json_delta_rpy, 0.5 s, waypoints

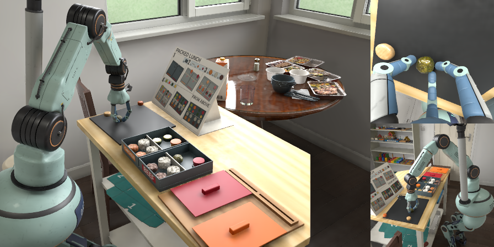R 199 479 28, -2 6 -100, 39 -92 -6, 34, tips 0 -45 146, 13 8 147, -13 7 146. Base. Camera 196 -1033 752, 18 88 -45, 98 -20 0

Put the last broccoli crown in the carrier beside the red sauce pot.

{"arm": {"position": {"x": 0.0, "y": -0.3, "z": -0.5}, "grip": 0.10, "thumb": {"thumb_x": 0.0, "thumb_y": 6.9, "thumb_z": 0.1}, "index": {"index_x": -5.3, "index_y": -3.9, "index_z": -0.2}, "middle": {"middle_x": 5.1, "middle_y": -2.4, "middle_z": 0.3}}, "base": {"forward": -0.1, "left": 0.0, "turn_left": 0.0}}
